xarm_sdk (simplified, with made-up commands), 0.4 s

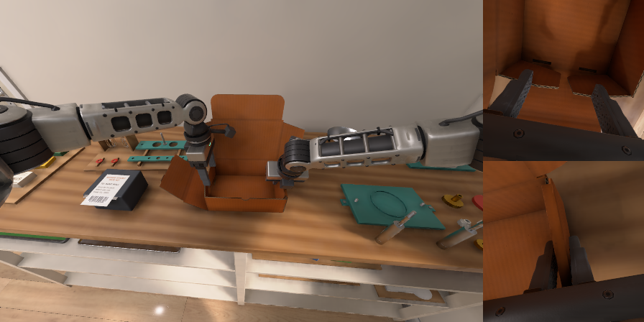R 508 -125 42, 43 1 -90, -2 -100 -2, 15. L 502 102 91, -1 -9 -100, -100 7 1, 73. Base. Head 0 42. Camera 121 0 481, 74 0 -67, 0 -100 0
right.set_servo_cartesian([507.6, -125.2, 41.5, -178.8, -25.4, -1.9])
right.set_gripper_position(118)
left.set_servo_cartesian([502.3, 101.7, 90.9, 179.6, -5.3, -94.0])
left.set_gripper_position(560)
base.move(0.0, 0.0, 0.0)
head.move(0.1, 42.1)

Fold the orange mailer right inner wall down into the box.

right.set_servo_cartesian([508.6, -128.7, 34.2, -179.7, -24.9, -1.1])
right.set_gripper_position(56)
left.set_servo_cartesian([501.8, 102.6, 80.0, 178.7, -5.2, -93.9])
left.set_gripper_position(563)
base.move(0.0, -0.1, 0.0)
